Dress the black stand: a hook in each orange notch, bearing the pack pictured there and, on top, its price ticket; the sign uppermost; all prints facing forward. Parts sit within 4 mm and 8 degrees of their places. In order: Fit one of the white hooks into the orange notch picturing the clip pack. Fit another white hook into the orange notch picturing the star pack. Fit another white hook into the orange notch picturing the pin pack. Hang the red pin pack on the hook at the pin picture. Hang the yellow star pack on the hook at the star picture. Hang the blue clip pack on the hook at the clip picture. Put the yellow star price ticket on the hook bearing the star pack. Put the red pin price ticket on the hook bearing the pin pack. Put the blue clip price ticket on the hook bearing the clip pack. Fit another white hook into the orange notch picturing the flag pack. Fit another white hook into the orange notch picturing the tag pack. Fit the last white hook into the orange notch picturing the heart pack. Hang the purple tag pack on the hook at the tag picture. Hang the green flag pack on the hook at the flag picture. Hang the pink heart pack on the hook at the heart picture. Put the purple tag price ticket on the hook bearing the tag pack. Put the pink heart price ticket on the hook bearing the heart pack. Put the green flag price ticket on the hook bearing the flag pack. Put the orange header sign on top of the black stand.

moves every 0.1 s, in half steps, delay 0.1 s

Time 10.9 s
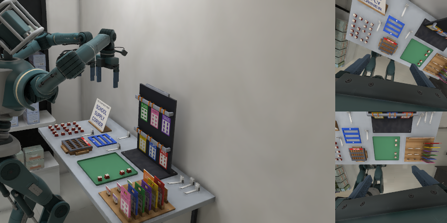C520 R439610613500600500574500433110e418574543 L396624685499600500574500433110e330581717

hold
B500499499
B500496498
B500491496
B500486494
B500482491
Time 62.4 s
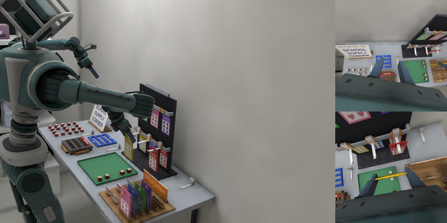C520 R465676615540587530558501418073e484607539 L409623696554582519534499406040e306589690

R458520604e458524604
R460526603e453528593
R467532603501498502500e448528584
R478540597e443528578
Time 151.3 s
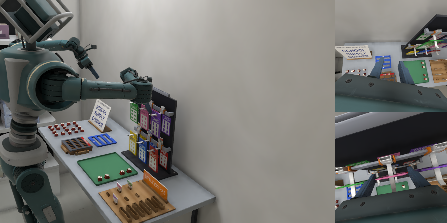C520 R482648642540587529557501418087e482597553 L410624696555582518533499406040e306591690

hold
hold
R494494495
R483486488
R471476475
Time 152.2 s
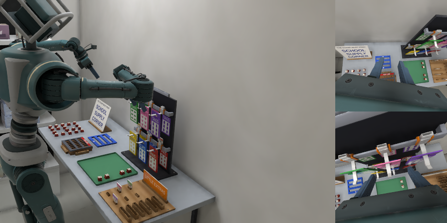C520 R473644634540586530557502418087e483595548 L410624697555582518533498406040e306590690

R470554410e510524437
R481564414
R487570420
R495576421
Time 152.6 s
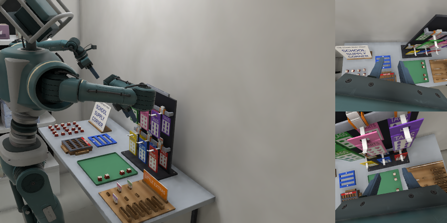C520 R467653615540587530557502418056e485600535 L410624696555582518533498406040e306591690

R500578420
R503578420
R503576420e487522422
R501572419
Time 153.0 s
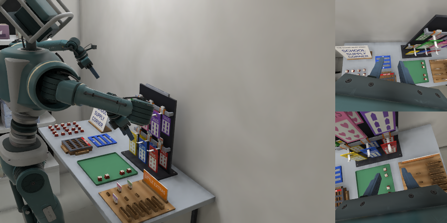C520 R466669598540587530557502418056e484608519 L410624696555582518533498406040e306591690

R500570417
R498568414
R492564410
R487560410
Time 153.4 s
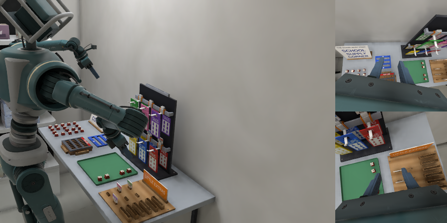C520 R466684581540587530557502418056e479612502 L410624696555582518533498406040e306590690

R482560410e468498434
R481562414e469500446
R481566419e471504455
R482572433e478514474
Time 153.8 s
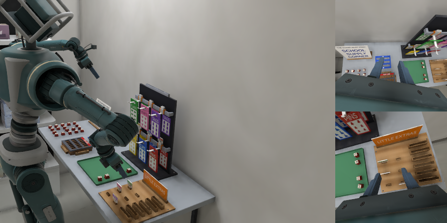C520 R463697562540587530557502418056e472612488 L410624696555582518533498406040e306590690

R486576448e488522494
R492572473500498500500e498530514
R498564491
R500546500500500500500
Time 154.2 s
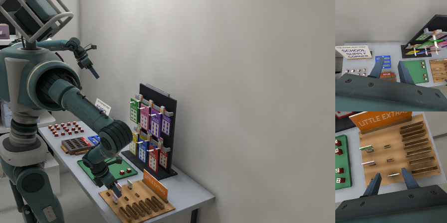C520 R460711551540587530557502418056e469616486 L410624696555582518533499406040e306590690

R500530500
R500514500
hold
hold
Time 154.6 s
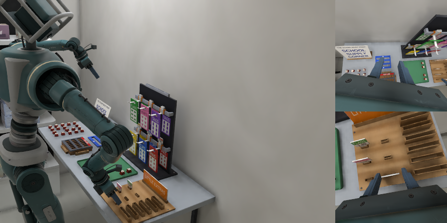C520 R459720551540587530558502418056e469621489 L410624696555582518533499406040e306590690

R500500500500500500482
hold
hold
hold
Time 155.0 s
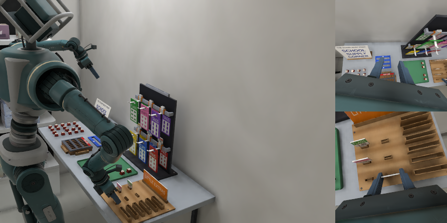C520 R459720551540587530558502418043e469621489 L410624696555582518533499406040e306590690

hold
hold
R500488500500500500495
R501476502
R504456505
